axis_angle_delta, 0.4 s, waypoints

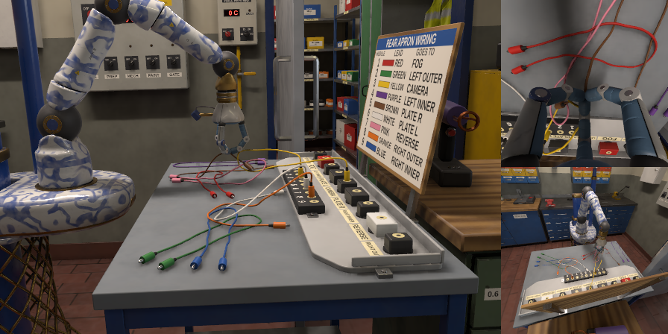R 506 73 938, 0 0 -100, 44 90 0, 2, tips 0 -8 133, 8 5 133, -8 5 133. Base. Camera 518 -1267 1203, 3 97 -22, 100 -4 -3

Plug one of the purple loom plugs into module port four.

position: -2.5 -0.9 0.0; rotation: -0.08 0.12 0.99 2.4; gripper: 0.0; thumb: 0.0 0.4 -0.3; index: -0.7 -0.4 -0.5; middle: 0.6 -0.4 -0.5
base: 0.0 0.0 0.0
